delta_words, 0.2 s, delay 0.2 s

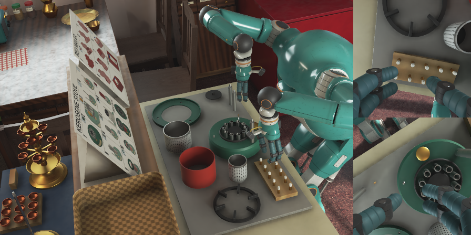R 161 1032 1492, -1 100 -1, -24 -1 -97, 25, tips 0 -22 146, 12 21 146, -12 21 147. L 204 1046 1147, 1 100 0, -39 0 92, 35, tips 0 27 145, 12 -26 146, -12 -26 147. Base. Camera 1245, -6 60 80, 99 11 0

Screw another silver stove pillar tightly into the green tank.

R left 15 down 35 away 100 tipaway 1 ccw 31 open 1t500499500i500500500m500501500 L right 0 tipaway 0 close 1t500500500i500500500m500500500 B500500500
